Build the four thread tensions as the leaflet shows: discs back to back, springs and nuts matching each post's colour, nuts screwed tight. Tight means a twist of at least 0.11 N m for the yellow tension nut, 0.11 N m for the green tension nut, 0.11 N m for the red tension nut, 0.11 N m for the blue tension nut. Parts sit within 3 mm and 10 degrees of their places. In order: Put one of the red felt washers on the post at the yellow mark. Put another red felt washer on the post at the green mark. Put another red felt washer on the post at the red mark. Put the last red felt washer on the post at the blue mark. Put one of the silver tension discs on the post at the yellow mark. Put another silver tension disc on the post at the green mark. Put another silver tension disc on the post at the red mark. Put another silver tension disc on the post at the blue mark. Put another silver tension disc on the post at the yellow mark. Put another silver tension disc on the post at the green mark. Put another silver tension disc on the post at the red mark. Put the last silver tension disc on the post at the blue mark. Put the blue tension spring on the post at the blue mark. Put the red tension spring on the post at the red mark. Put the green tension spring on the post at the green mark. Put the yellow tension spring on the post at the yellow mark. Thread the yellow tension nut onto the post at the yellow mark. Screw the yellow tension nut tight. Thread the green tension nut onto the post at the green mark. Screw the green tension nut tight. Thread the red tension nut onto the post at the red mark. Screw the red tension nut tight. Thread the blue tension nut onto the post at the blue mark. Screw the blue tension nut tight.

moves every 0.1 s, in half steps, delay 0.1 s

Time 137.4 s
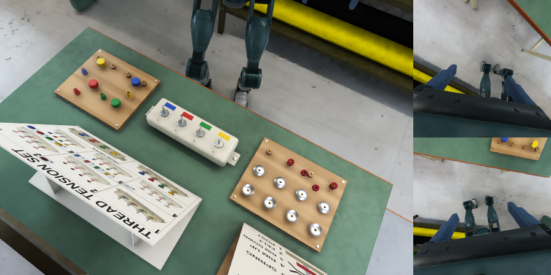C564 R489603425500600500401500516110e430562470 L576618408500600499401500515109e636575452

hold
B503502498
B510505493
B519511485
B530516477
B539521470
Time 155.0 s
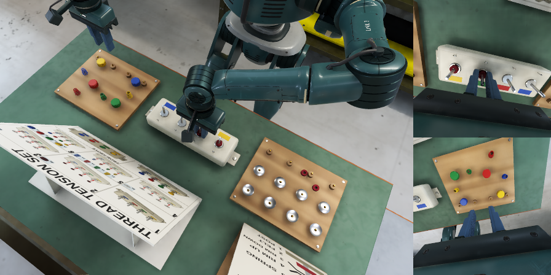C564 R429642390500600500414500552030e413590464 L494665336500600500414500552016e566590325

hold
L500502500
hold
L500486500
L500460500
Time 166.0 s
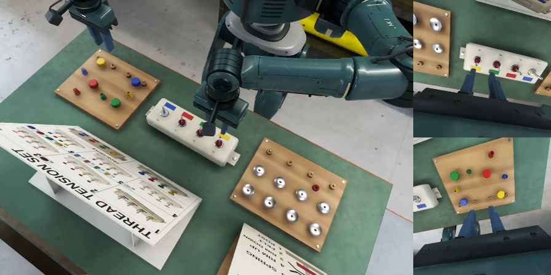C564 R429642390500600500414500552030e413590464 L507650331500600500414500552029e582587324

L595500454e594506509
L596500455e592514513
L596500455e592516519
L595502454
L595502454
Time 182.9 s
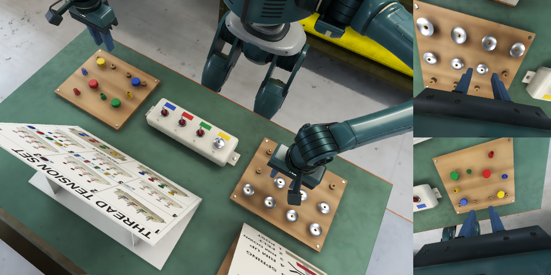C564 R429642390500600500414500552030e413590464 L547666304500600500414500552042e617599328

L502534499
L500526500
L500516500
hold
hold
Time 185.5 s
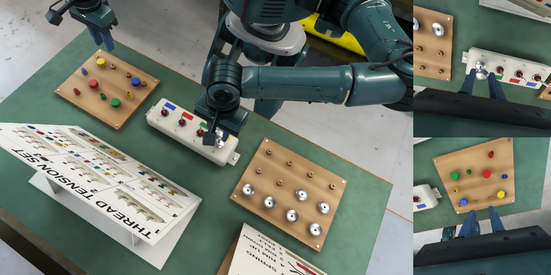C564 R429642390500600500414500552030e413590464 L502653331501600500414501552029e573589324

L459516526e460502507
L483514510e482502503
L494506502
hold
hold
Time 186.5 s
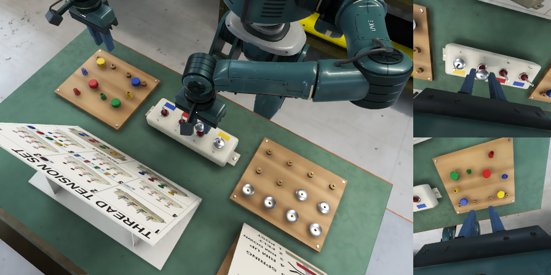C564 R429642390500600500414500552030e413590464 L494657336500600500414500552029e568589325

hold
L500500500
hold
L500502500
L500514500
L500530500
L500534500
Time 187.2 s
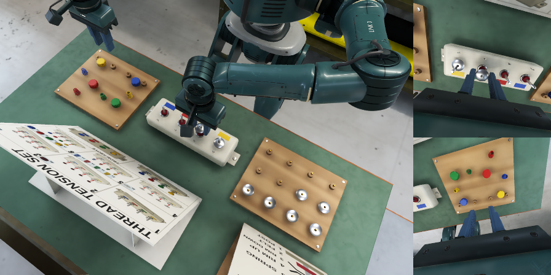C564 R429642390500600500414500552030e413590464 L494661336500600500414500552029e567591325

L501530502
L501518502
hold
hold
hold
L501500502500500500513
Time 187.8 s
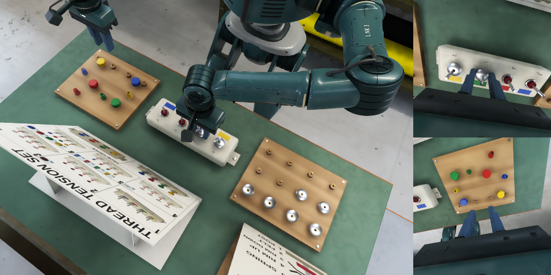C564 R429642390500600500414500552030e413590464 L494665336500600500414500552029e567593324

hold
hold
hold
L499486498
L499462498
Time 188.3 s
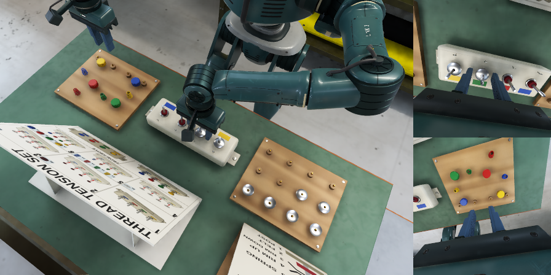C564 R429642390500600500414500552030e413590464 L494665336500600500414500552042e567593324

L513444490
L539442476
L567458460
L584480449e590492493
L594496445e595500496
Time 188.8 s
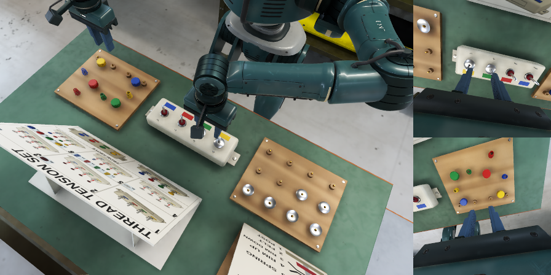C564 R429642390500600500414500551030e413590464 L504653330500600500414500552042e581588323

L597500442e598506501
L597502442e595510506
L596500441e591512512
L596502441e588512517
L595502444
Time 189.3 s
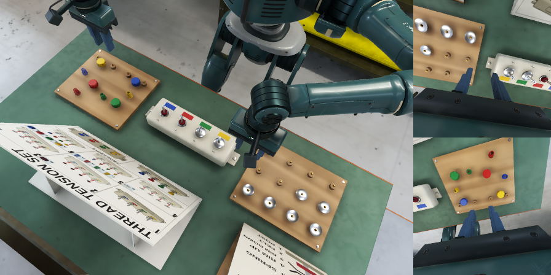C564 R429642390500600500414500552030e413590464 L529652315499600500414500552042e606591325

L595506444
L595512444
L592526446
L583540450
L564550462
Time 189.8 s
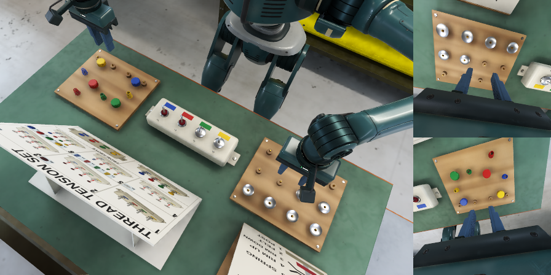C564 R429642390500600500414500552030e413590464 L554656300500600500414500552042e624598331

L538552477
L516540491
L503520498
hold
hold
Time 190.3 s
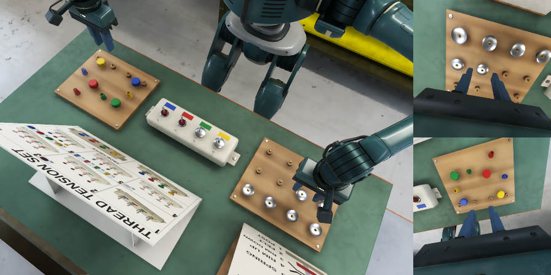C564 R429642390500600500414500552030e413590464 L561666296500600500414500552042e626601332

L500498500
hold
hold
L500498500
hold
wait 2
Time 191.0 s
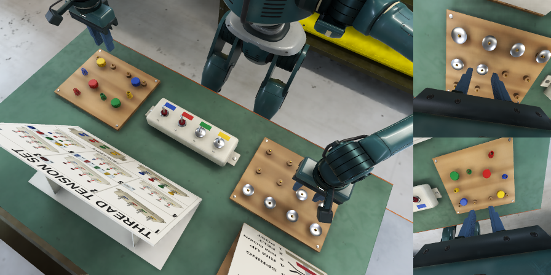C564 R429642390500600500414500552030e413590464 L561666296500600500414500552042e626601332

L499514498
L499528498e496498498
L500534500
L500526500
L500516500
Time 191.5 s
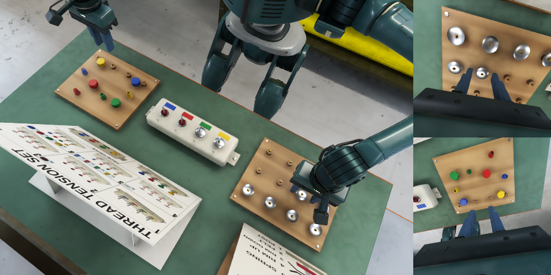C564 R429642390500600500414500552030e413590464 L561671295500600500414500552042e625601332

hold
hold
L498500501500500500479
hold
L500500500
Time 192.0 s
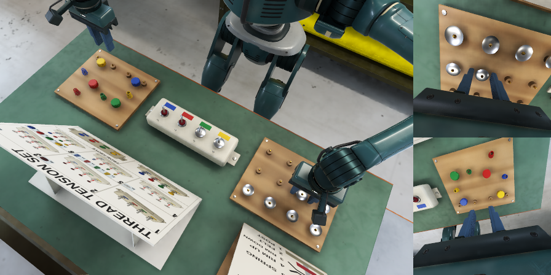C564 R429642390500600500414500552030e413590464 L560672295500600500414500552032e625601332

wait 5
L500502500500500500490
hold
hold
hold
hold
L498476501
L495448504
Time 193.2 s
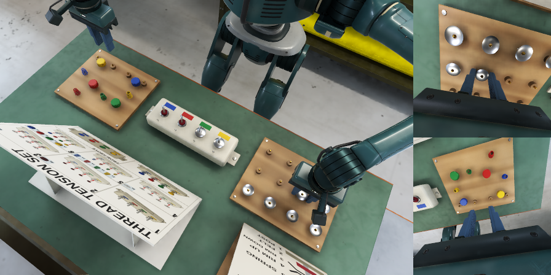C564 R429642390500600500414500552030e413590464 L561672295500600500414500552029e625601332

L477422512
L458418524
L433434538
L416458551e446470478
L406480555e434472475
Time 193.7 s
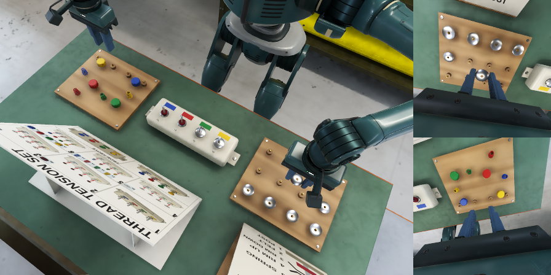C564 R429642390500600500414500552030e413590464 L550654302500600499414500552029e621596331

L405492556e429478476
L402500559e423482478
L403502560e416484481
L404500559e414488485
L403500558e410488490
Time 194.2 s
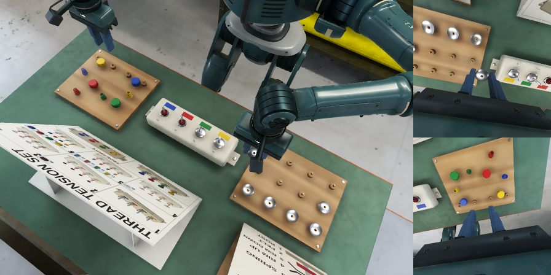C564 R429642390500600500414500552030e413590464 L522653319501600499414501552029e597590324

L403500558e406490495
L403500558e404492502
L403498558e403494508
L405500556e404494515
L408500557
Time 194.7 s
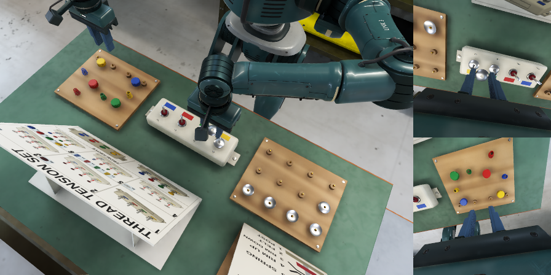C564 R429642390500600500414500552030e413590464 L499652333501600500414501552029e576588324

L412504553
L431510542
L455518526
L480514513
L492506503
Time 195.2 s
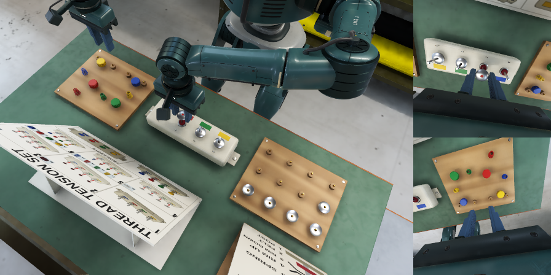C564 R429642390500600500414500552030e413590464 L482655344500600500414501552029e555589329

hold
hold
L502504499
L503508500
L501510502
L500510500
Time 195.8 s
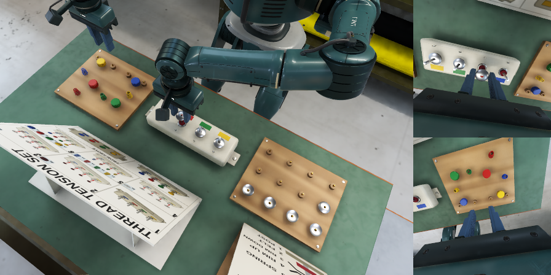C564 R429642390500600500414500552030e413590464 L481656344500600500414500552029e555590329

L500508500
hold
L500500500
hold
L500502500
L500514500
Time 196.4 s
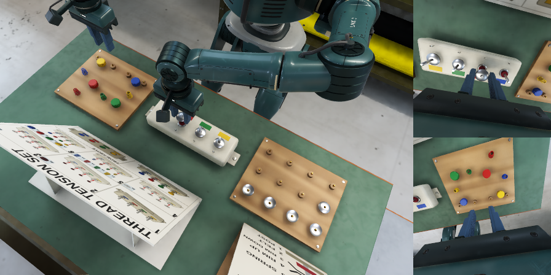C564 R429642390500600500414500552030e413590464 L481658344500600500414500552029e554591329

L500528500
L500534500
L501532502
L501518502
hold
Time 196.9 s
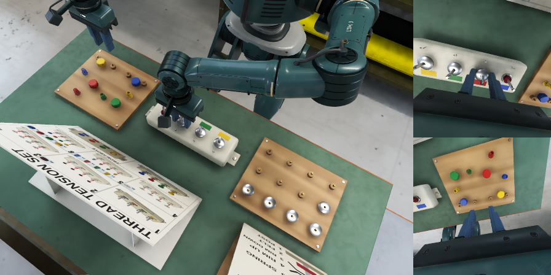C564 R429642390500600500414500552030e413590464 L481665344500600499414500552029e554594329

hold
L501500502502500499513
hold
hold
hold
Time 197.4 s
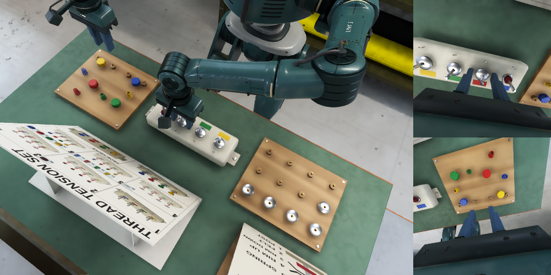C564 R429642390500600500414500552030e413590464 L482665344500600500414500552042e553594329

L499496498
L499476498
L503452498
L524442485
L548446471e556464488
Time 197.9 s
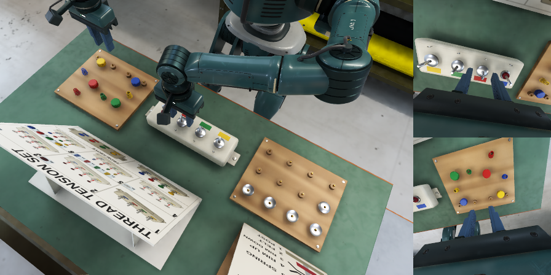C564 R429643390500600500414500552030e413590464 L483657343500600500414500552042e556591328

L572468456
L586488448
L592500443500500500500
L592500443
L594500445
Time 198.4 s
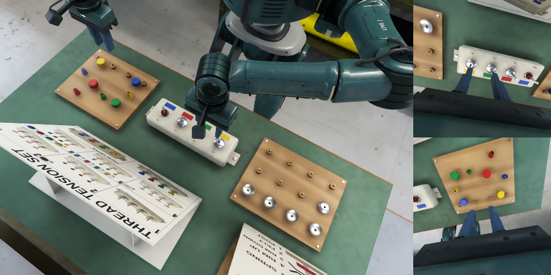C564 R429642390500600500414500551030e413590464 L505652329500600500414500552042e580588323

L594500445e594504499
L594502445e592502506
L591500444
L592500443
L592500443
